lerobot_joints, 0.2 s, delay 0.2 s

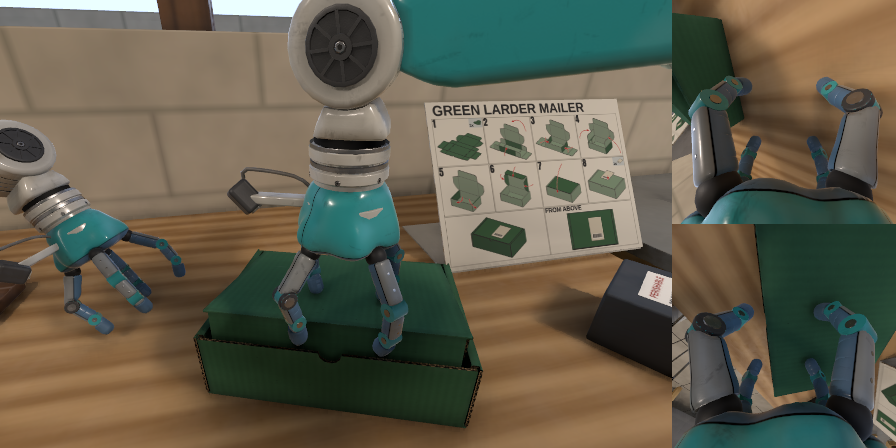R joints 82 15 -79 84 80 -82 131, 410 34 874, 1 1 -100, 69 -73 0, 83, tips 0 -49 123, 49 0 123, 0 47 123, -49 0 123. L joints 50 62 -67 78 115 -59 -35, 485 312 805, 0 -54 -84, -71 59 -38, 90, tips 0 52 123, 51 0 123, 0 -51 123, -52 0 123. Torso joints 450. Base. Head 7 25. Camera 168 12 1076, 90 12 -42, 13 -99 0
{"right_j1.pos": 81.9, "right_j2.pos": 14.9, "right_j3.pos": -79.1, "right_j4.pos": 83.8, "right_j5.pos": 80.5, "right_j6.pos": -82.4, "right_j7.pos": 131.4, "right_grip.pos": 66, "right_thumb_x.pos": 0.0, "right_thumb_y.pos": -49.3, "right_thumb_z.pos": 122.7, "right_index_x.pos": 49.2, "right_index_y.pos": 0.0, "right_index_z.pos": 123.5, "right_middle_x.pos": 0.0, "right_middle_y.pos": 47.5, "right_middle_z.pos": 122.9, "right_ring_x.pos": -48.9, "right_ring_y.pos": 0.0, "right_ring_z.pos": 123.1, "left_j1.pos": 50.4, "left_j2.pos": 62.2, "left_j3.pos": -66.7, "left_j4.pos": 77.6, "left_j5.pos": 114.8, "left_j6.pos": -58.8, "left_j7.pos": -35.2, "left_grip.pos": 71, "left_thumb_x.pos": 0.0, "left_thumb_y.pos": 52.1, "left_thumb_z.pos": 123.5, "left_index_x.pos": 51.4, "left_index_y.pos": 0.0, "left_index_z.pos": 123.3, "left_middle_x.pos": 0.0, "left_middle_y.pos": -51.3, "left_middle_z.pos": 123.3, "left_ring_x.pos": -51.5, "left_ring_y.pos": 0.0, "left_ring_z.pos": 123.1, "t1.pos": 449.9, "forward.pos": 0.0, "left.pos": 0.0, "turn_left.pos": 0.0, "pan.pos": 7.3, "tilt.pos": 25.0}

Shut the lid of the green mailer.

{"right_j1.pos": 81.2, "right_j2.pos": 17.2, "right_j3.pos": -79.1, "right_j4.pos": 86.3, "right_j5.pos": 80.5, "right_j6.pos": -82.3, "right_j7.pos": 131.5, "right_grip.pos": 65, "right_thumb_x.pos": 0.0, "right_thumb_y.pos": -49.4, "right_thumb_z.pos": 122.7, "right_index_x.pos": 49.3, "right_index_y.pos": 0.0, "right_index_z.pos": 123.7, "right_middle_x.pos": 0.0, "right_middle_y.pos": 46.3, "right_middle_z.pos": 122.9, "right_ring_x.pos": -48.9, "right_ring_y.pos": 0.0, "right_ring_z.pos": 123.1, "left_j1.pos": 55.4, "left_j2.pos": 55.0, "left_j3.pos": -71.9, "left_j4.pos": 85.0, "left_j5.pos": 106.8, "left_j6.pos": -52.1, "left_j7.pos": -19.1, "left_grip.pos": 72, "left_thumb_x.pos": 0.0, "left_thumb_y.pos": 52.6, "left_thumb_z.pos": 123.0, "left_index_x.pos": 51.4, "left_index_y.pos": 0.0, "left_index_z.pos": 123.4, "left_middle_x.pos": 0.0, "left_middle_y.pos": -51.6, "left_middle_z.pos": 123.3, "left_ring_x.pos": -51.8, "left_ring_y.pos": 0.0, "left_ring_z.pos": 123.1, "t1.pos": 450.2, "forward.pos": 0.0, "left.pos": 0.1, "turn_left.pos": 0.0, "pan.pos": 7.3, "tilt.pos": 25.2}
